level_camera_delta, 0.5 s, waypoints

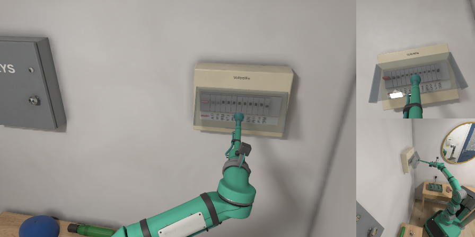R 187 432 812, 19 -20 96, 98 0 -20, 40. Camera 1850, -1 47 88, 100 1 0

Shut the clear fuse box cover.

R510534546486500503500
